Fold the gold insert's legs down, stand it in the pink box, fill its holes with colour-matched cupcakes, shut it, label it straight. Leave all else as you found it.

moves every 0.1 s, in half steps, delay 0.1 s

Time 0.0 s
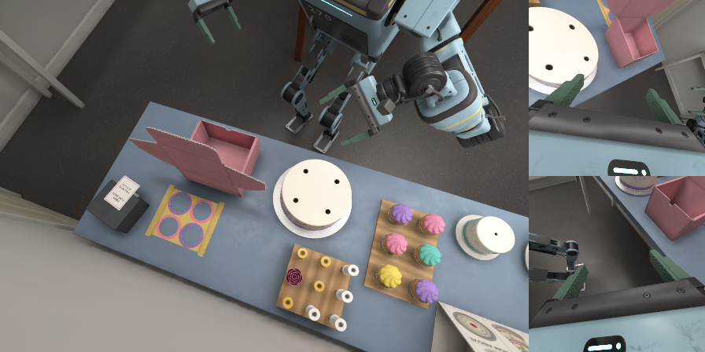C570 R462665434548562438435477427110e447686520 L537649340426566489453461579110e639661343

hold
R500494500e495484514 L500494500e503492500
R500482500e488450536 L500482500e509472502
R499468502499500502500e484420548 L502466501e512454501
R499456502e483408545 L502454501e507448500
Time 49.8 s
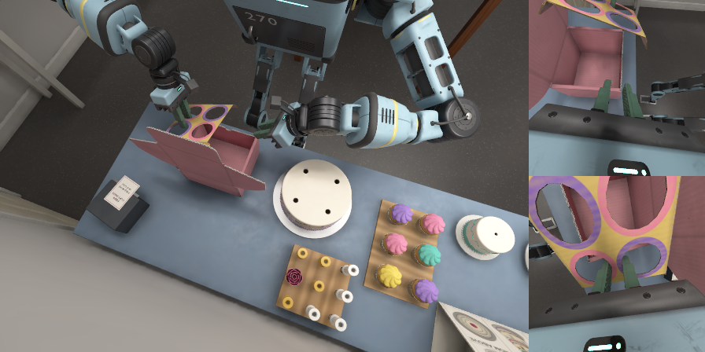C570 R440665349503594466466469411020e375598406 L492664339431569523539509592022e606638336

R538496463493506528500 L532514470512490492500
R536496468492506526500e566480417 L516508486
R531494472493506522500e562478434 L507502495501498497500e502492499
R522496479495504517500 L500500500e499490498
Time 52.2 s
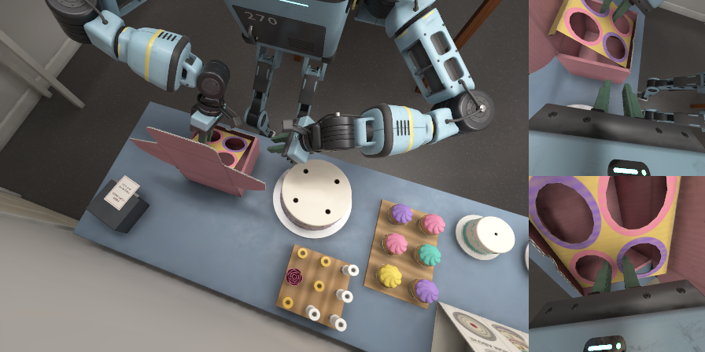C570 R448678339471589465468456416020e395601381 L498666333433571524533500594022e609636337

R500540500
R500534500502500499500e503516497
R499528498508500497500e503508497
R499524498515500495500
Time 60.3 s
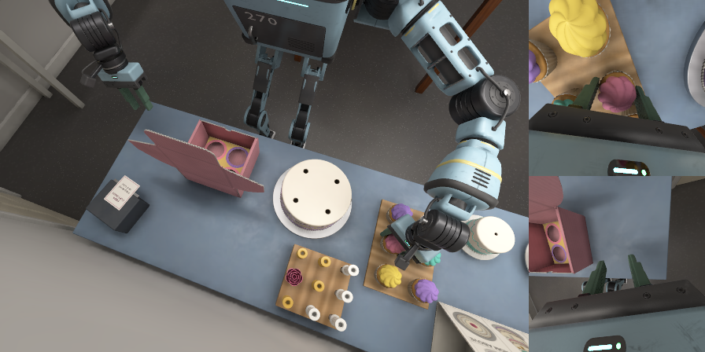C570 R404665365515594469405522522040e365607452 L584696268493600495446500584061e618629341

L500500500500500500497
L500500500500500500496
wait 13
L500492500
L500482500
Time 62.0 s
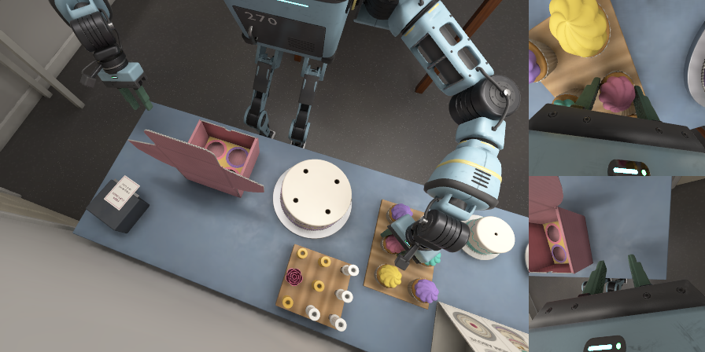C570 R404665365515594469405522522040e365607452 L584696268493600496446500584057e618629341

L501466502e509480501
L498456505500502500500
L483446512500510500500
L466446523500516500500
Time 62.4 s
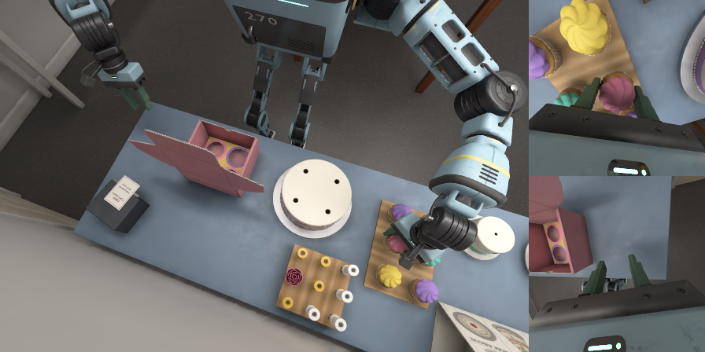C570 R404665365515594469405522522040e365607452 L584689269493600496447500585057e620625341

L447448536500522500500
L429454546500530500500
L420456551500534500500
L419456552503534501500
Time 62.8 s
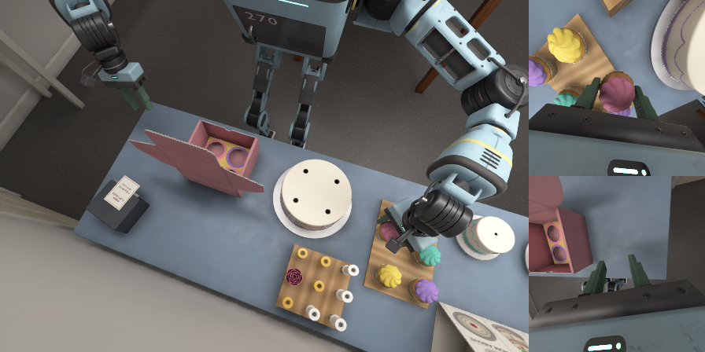C570 R404665365515594469405522522040e365607452 L571678277492600496464501593057e621623341

L416456551503536501500
L414458551500536500500
L415464553500534500500
L413470554502534499500e465494474
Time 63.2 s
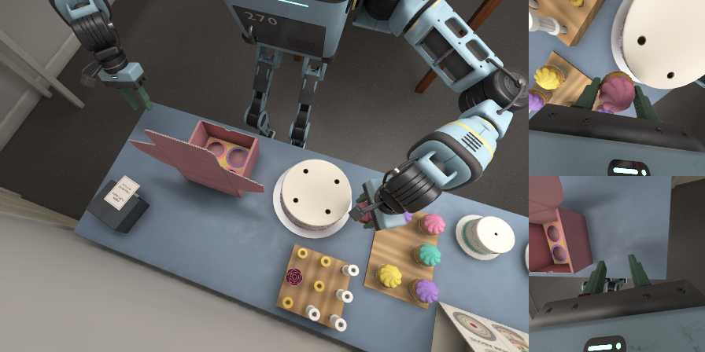C570 R404665365515594469405522522040e365607452 L553669288492600498489501599057e616622337

L412480552503532501500
L410486551501532502500
L408494551500532500500
L406496552500530500500
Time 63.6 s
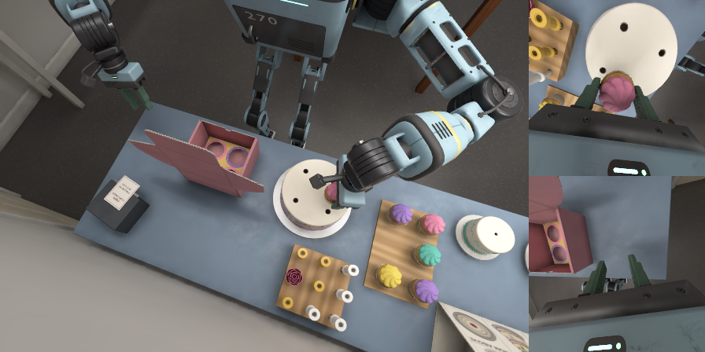C570 R404665365515594469405522522040e365607452 L536665298491600501511500599057e609622333

L407498554500530500500
L408496551500530500500
L406496552501532502500
L406498552501530502500
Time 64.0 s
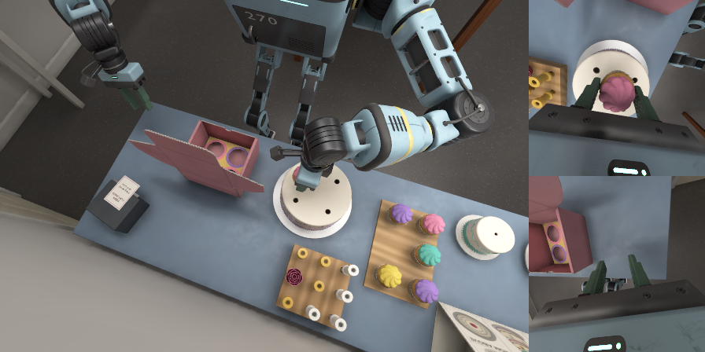C570 R404665365515594469405522522040e365607452 L514664311492600503536500593057e590625325

L408498551500530500500e412498480
L408498551500530500500e410494485
L406500552500532500500
L407502549500534500500
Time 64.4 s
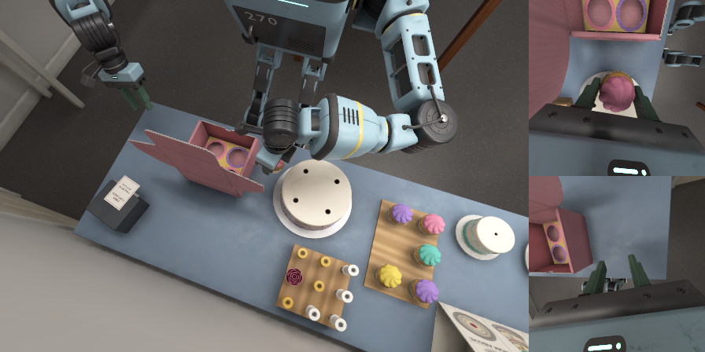C570 R404665365515594469405522522040e365607452 L493664322493600505556500583057e570625322

L407508549500534500500
L406508548501534502500
L405510550501536502500
L407510549500536500500
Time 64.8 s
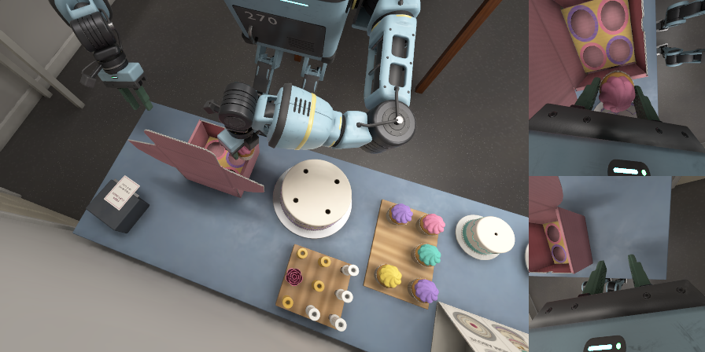C570 R404665365515594469405522522040e365607452 L476665331494600507573500568057e555625323

L416510544500532500500
L427508538500528500500
L448506527500520500500
L465504516501514502500
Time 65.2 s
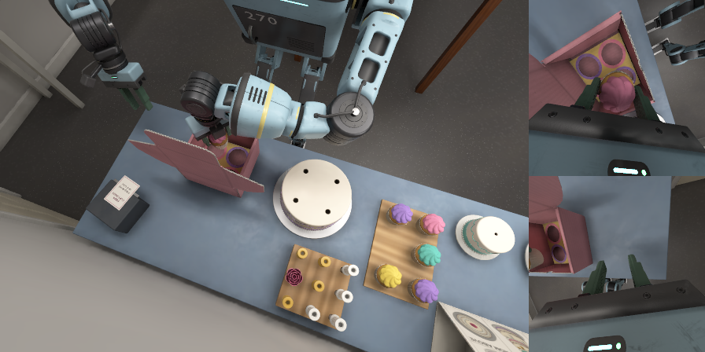C570 R404665365515594469405522522040e365607452 L456668342497600508589499547057e533624329

L485502505
L496500501
hold
hold
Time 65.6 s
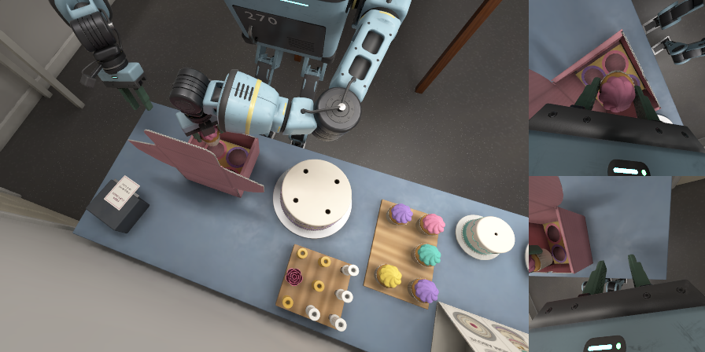C570 R404665365515594469405522522040e365607452 L453668343496600508590500543057e531624330

L498508501
L497520503
L496536506
L494550508
L493562509
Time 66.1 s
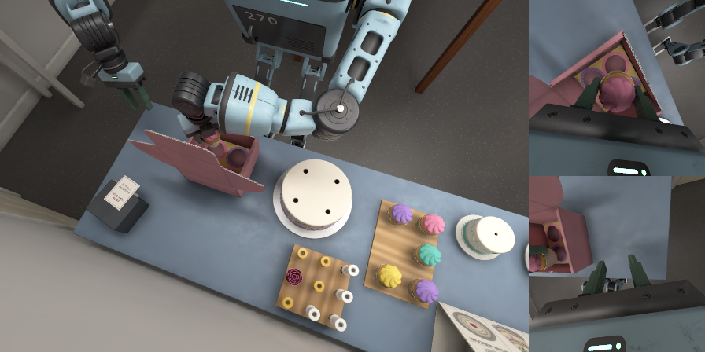C570 R404665365515594469405522522040e365607452 L452674344496600509590500543057e530627331

L493570509498502501500
L493566509
L494558506500500500500
L497548503
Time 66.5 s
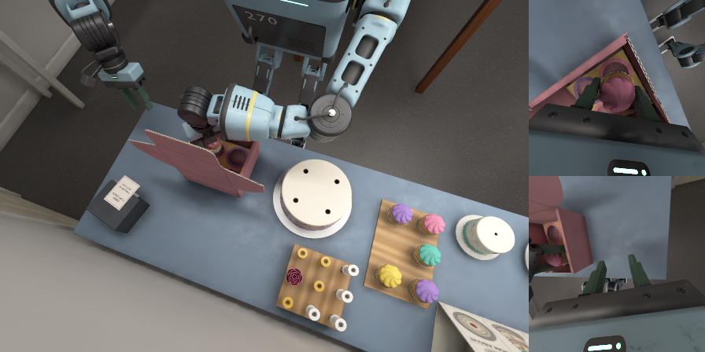C570 R404665365515594469405522522040e365607452 L451688346496600508591500542057e529634334

L499540503
L501532502
L500526500
L500518500
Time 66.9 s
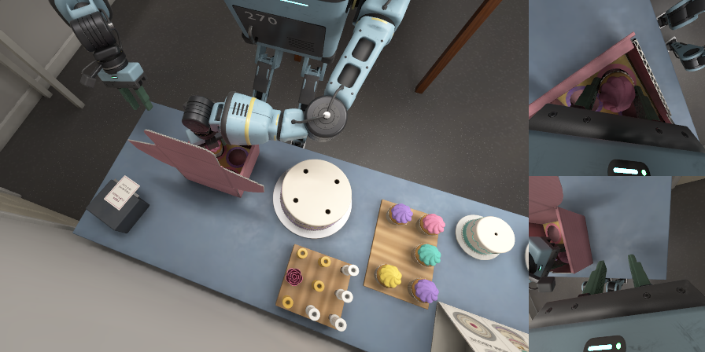C570 R404665365515594469405522522040e365607452 L450696346496600508590500543057e529638335

L500512500500500500509
L500506500
hold
hold
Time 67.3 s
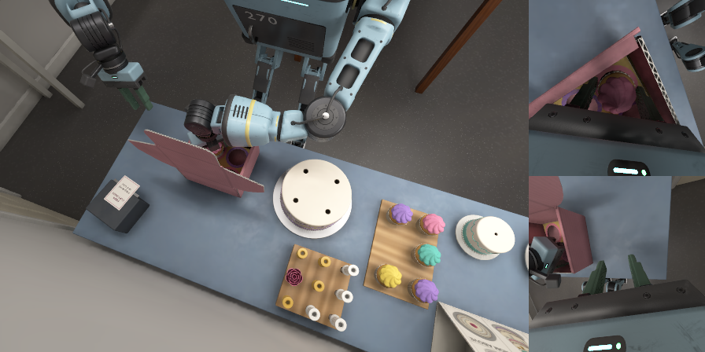C570 R404665365515594469405522522040e365607452 L450699346497600508590500543066e529638336

hold
hold
L500488500
L500474500
L501454497
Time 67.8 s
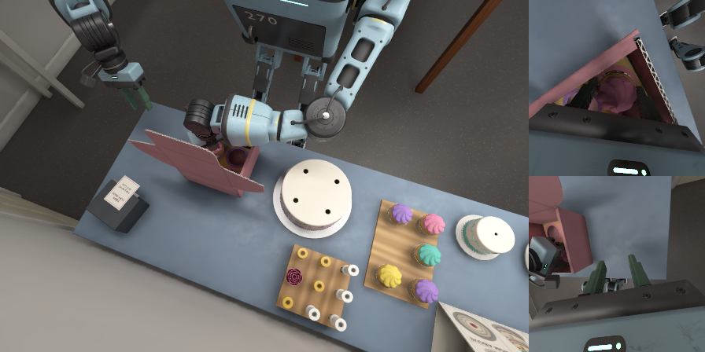C570 R404665365515594469405522522040e365607452 L450696346496600508590500543066e529637335

L505436496
L511422490500498500500
L521418482499492498500
L536422468497484497500
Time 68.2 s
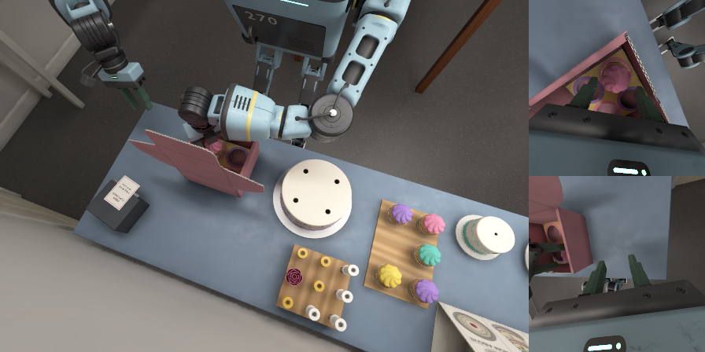C570 R404665365515594469405522522040e365607452 L453680344496600508589500545066e531630331

L548428456496476495510
L560438447496472495500
L571446443496470495500
L583462447496474495500
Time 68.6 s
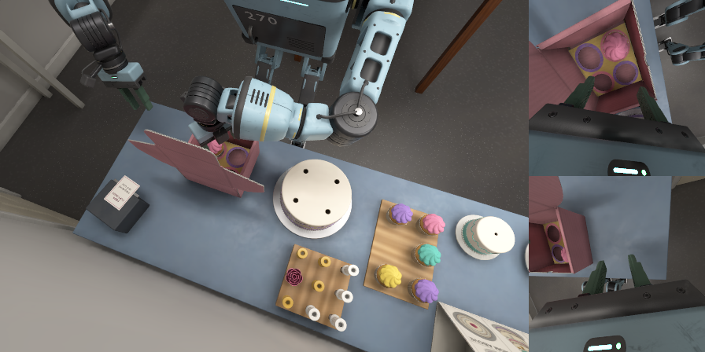C570 R404665365515594469405522522040e365607452 L463668335498600504581499559076e539624326

L594474452496480495500
L600488459499486496500e595478480
L603494462499488498500e601480486
L606496465499490498500e604490493
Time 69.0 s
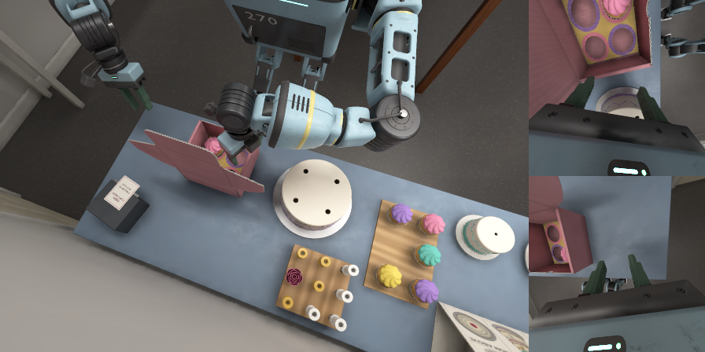C570 R404665365515594469405522522040e365607452 L486663324500600502571499571076e563618321

L605498467499492498500e603496502
L606498465499492498500
L606496463499492498500
L606498465501492496500
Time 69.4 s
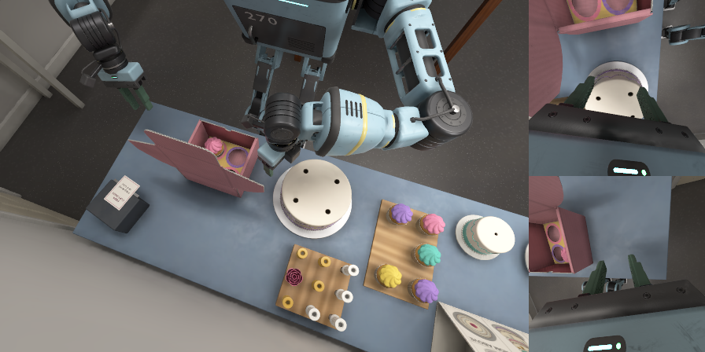C570 R404665365515594469405522522040e365607452 L506662318501600501567499575076e579618321

L606500465501490496500
L606504465499490498500
L604510466497488499500
L602518464497486497500
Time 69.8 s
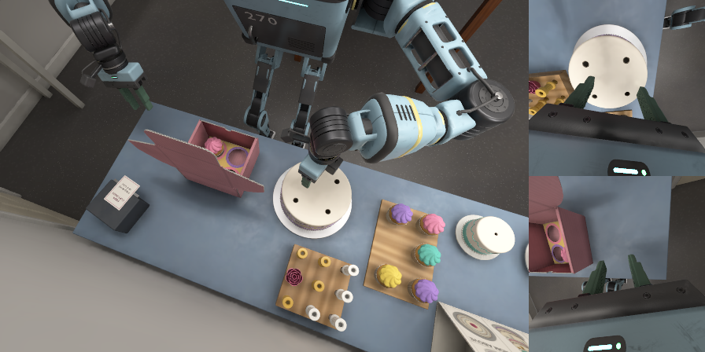C570 R404665365515594469405522522040e365607452 L532663309502600500560499580076e605617329

L602524464499486496500
L602528464499486496500
L603530466497484497500
L603530466497484497500
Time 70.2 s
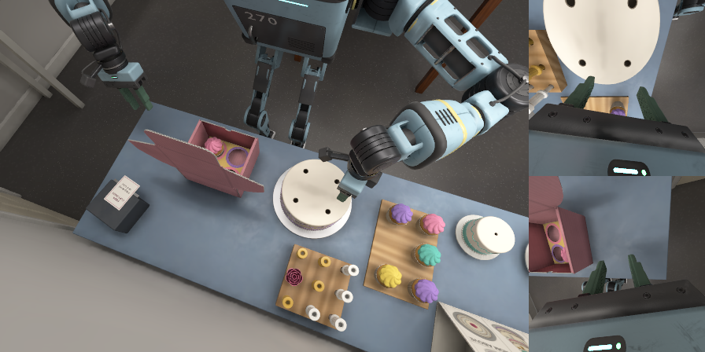C570 R404665365515594469405522522040e365607452 L554669302504600499551499586076e619617339

L604530466497484497500
L602530464497484497500
L600530465499484496500
L593528469499486496500
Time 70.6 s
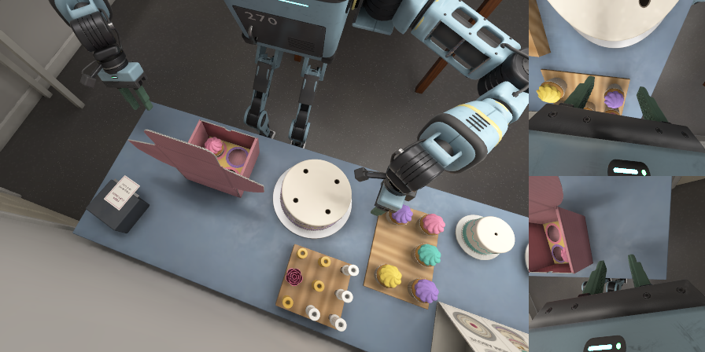C570 R404665365515594469405522522040e365607452 L576675294507600498540499592076e628617348

L584524473497488499500
L559518479497492499500
L538510487499494498500
L517506494
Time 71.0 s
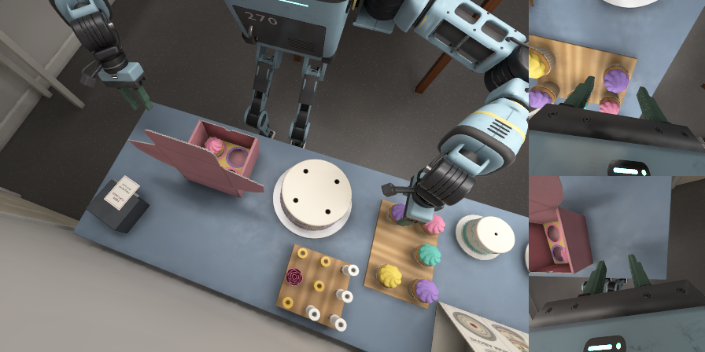C570 R404665365515594469405522522040e365607452 L590679290508600498534500594076e632616352

L506502498
hold
hold
L500508500
L500518500500500500497
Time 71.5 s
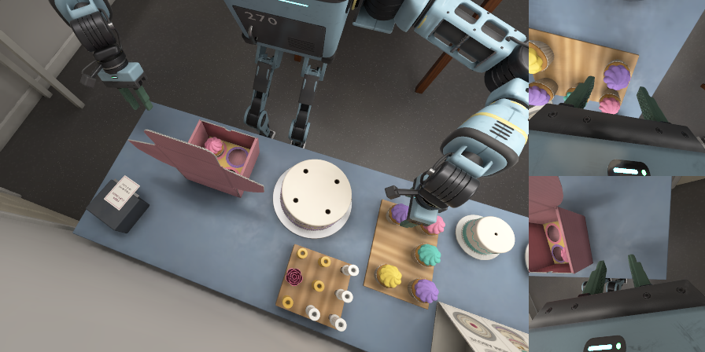C570 R404665365515594469405522522040e365607452 L591680289508600498533500594076e632617352

L503536501
L504548501
L506554500500500500497
L504552499
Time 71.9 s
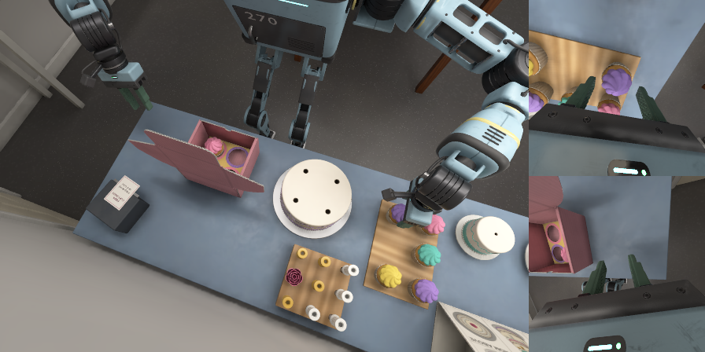C570 R404665365515594469405522522040e365607452 L591686289508600498533499594073e631618352

L502542499498500501497
L502528499
L502514499500500500497
L500506500
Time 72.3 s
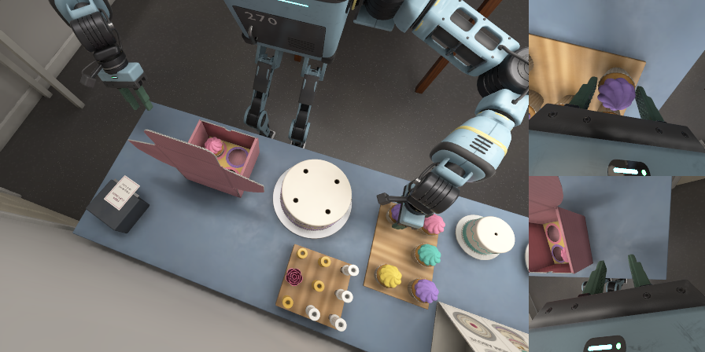C570 R404665365515594469405522522040e365607452 L592696289508600497533500594064e631621351

hold
L500502500500500500497
hold
hold
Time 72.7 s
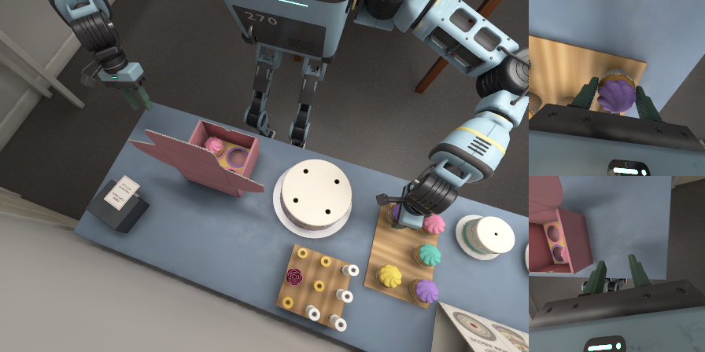C570 R404665365515594469405522522040e365607452 L592696289508600497533500594062e630621351

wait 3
L500500500500500500497
L500500500500500500496
L500500500500500500509
L500500500500500500497
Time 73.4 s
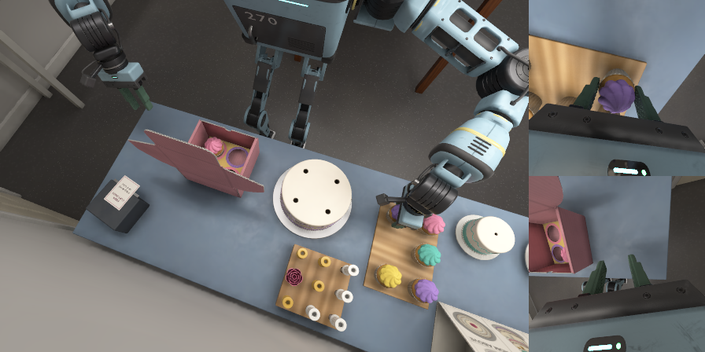C570 R404665365515594469405522522040e365607452 L592696289508600497533500594059e630621351

hold
hold
L500500500500500500496
L500500500500500500509
L500500500500500500497
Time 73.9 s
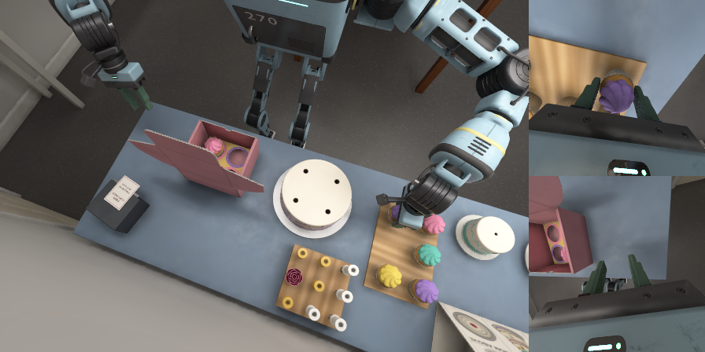C570 R404665365515594469405522522040e365607452 L592696289508600497533500594057e630621351

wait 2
L500500500500500500496
L500500500500500500509
L500500500500500500497
hold
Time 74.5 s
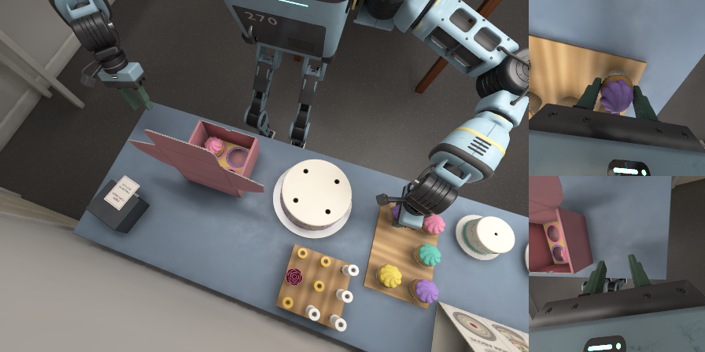C570 R404665365515594469405522522040e365607452 L592696289508600497533500594054e630621351

hold
L500492500500500500496
L500482500500500500509
L496466501500500500497
L489452504500502500509e505480502
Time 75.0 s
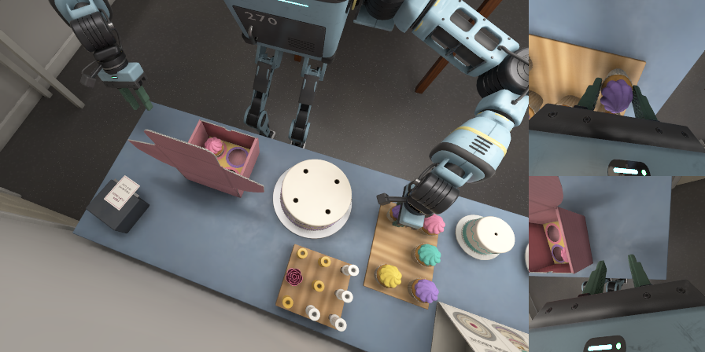C570 R404665365515594469405522522040e365607452 L592694289508600497533500594052e631620351

L474444509500508500500
L457442517500514500500
L435444527500522500500
L419446530500528500500
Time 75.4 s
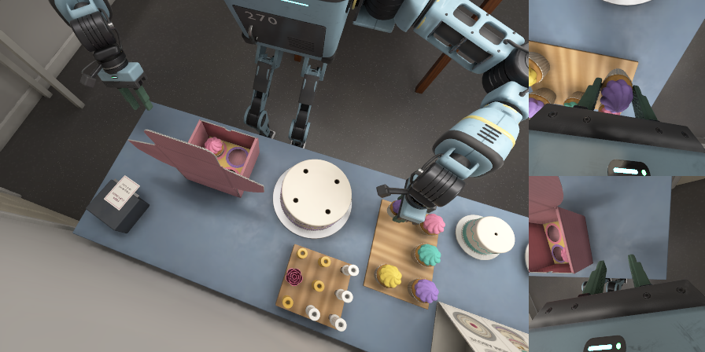C570 R404665365515594469405522522040e365607452 L585682292508600496540500592052e631617351

L411452536500530500500
L407454537500530500500
L405464538502530499500e463498460
L403474538502532499500
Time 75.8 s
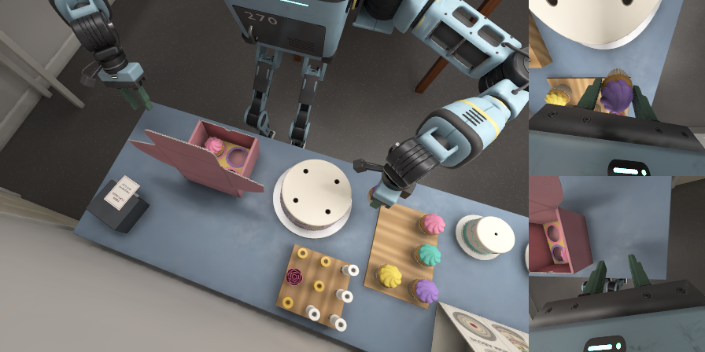C570 R404665365515594469405522522040e365607452 L566672300507600494560500580053e625617344

L401482539500532500500
L398486540501530502500
L398490540501530502500
L398492540500530500500
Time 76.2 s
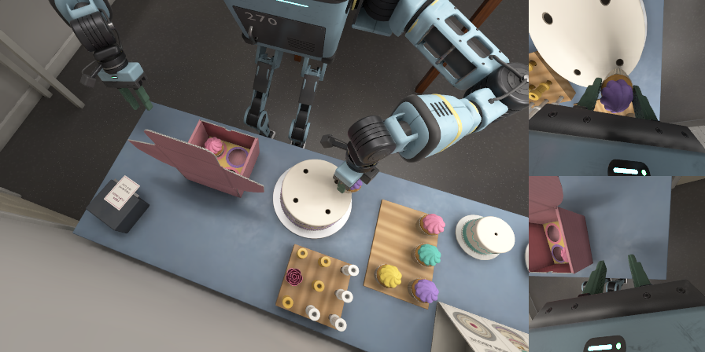C570 R404665365515594469405522522040e365607452 L544668308506600493577500564053e612619334

L398494540500530500500e416502455
L398494540500528500500e416502460
L398496540501524502500
L398500540501520502500
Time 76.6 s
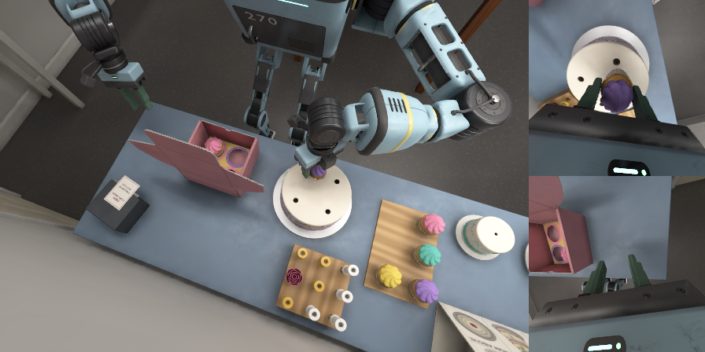C570 R404665365515594469405522522040e365607452 L522667317504600492589500546053e593620325

L399502539500516500500
L398504540500516500500
L398504540500516500500
L396502541500516500500
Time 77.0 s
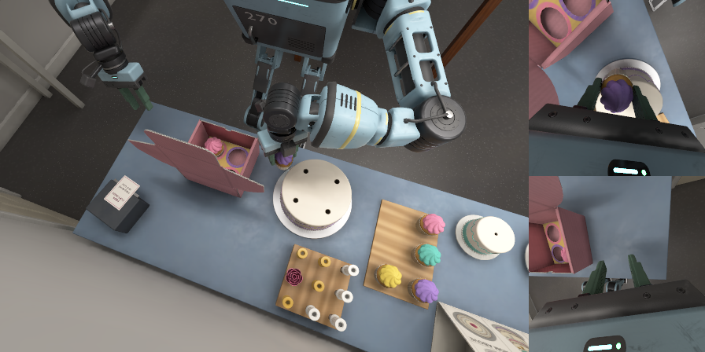C570 R404665365515594469405522522040e365607452 L500667326504600492594499535053e571622321

L398502540498514501500
L399504539499514503500
L407504537501514502500
L420502532501512502500
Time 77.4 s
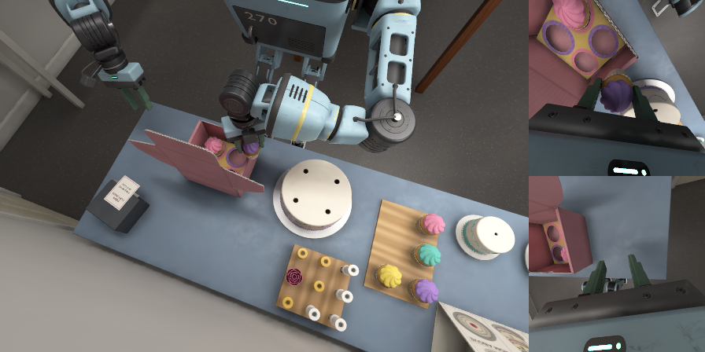C570 R404665365515594469405522522040e365607452 L478668334503600492597500524053e549623323

L441502525500508500500
L463502515500506500500
L483500506
hold
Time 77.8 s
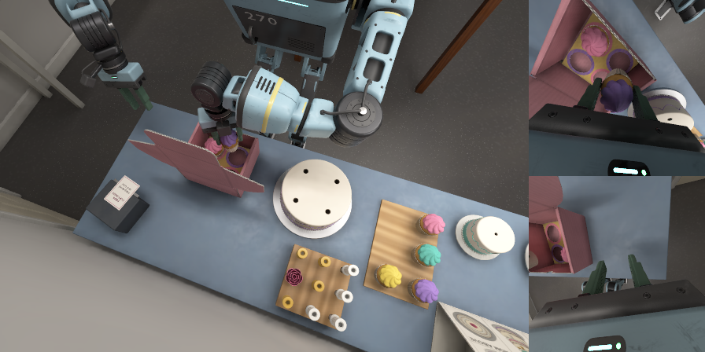C570 R404665365515594469405522522040e365607452 L467669339502600492598499519053e540622326

hold
L500508500
L503518501
L504536501
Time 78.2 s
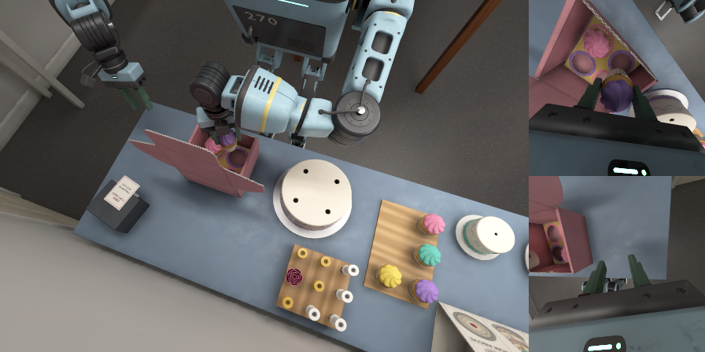C570 R404665365515594469405522522040e365607452 L466669339502600492598500518053e540622326

L506550500
L509562501
L509566501
L508564499
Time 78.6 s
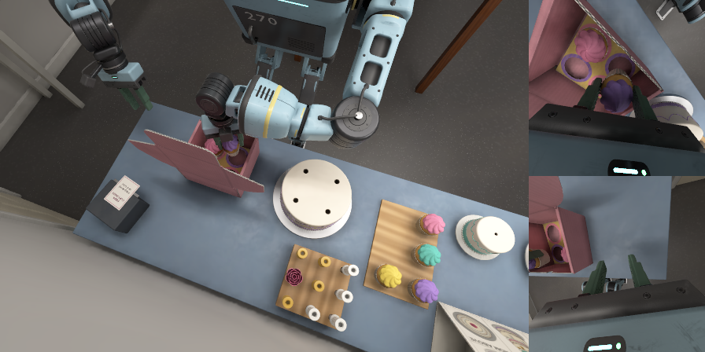C570 R404665365515594469405522522040e365607452 L468679339502600492598499518053e541628326

L506556500
L504548501
L503540501498502501500
L500532500
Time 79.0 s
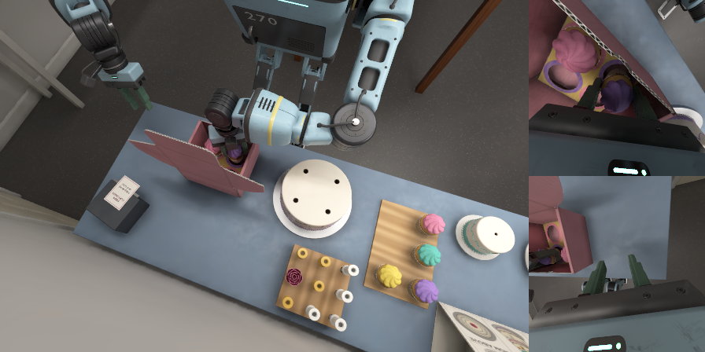C570 R404665365515594469405522522040e365607452 L469693339502600492598499518053e543635328

L500524500
L500516500
L500512500502500499514
hold
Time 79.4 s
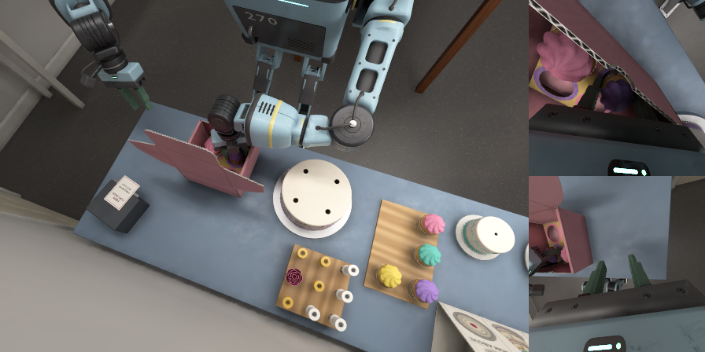C570 R404665365515594469405522522040e365607452 L469698339502600491598500518053e543636329

hold
hold
hold
hold
L500490500
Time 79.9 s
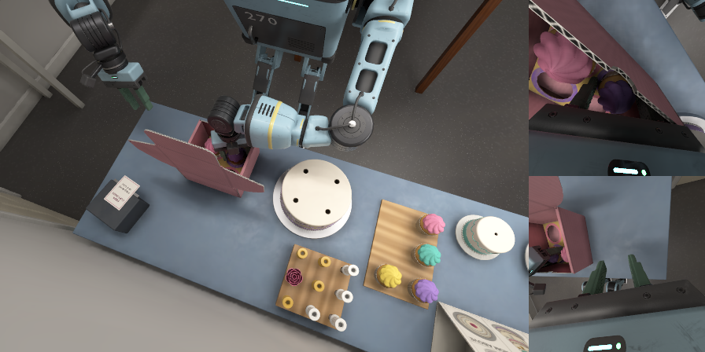C570 R404665365515594469405522522040e365607452 L469698339502600492598499518067e543637329

L500476500
L497456499
L496440499
L494422500498500501500
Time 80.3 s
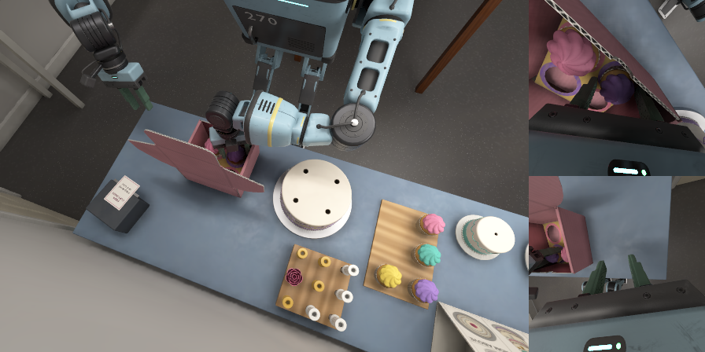C570 R404665365515594469405522522040e365607452 L468689339502600492598500518067e543632327

L495414498498498501500
L501408496497496499500
L508404493495496498510
L517404488493496498500e505416485
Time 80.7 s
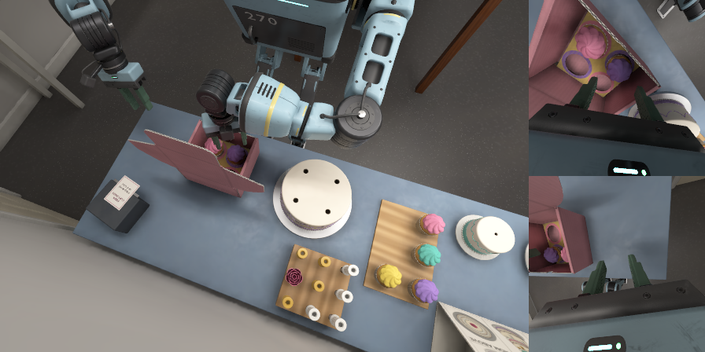C570 R404665365515594469405522522040e365607452 L469670338502599489598500520073e542622325

L528406482492494496500e520392485
L543422477492492496500e530412488
L555446470492494496500e551432488
L572476462494494496500e570450488
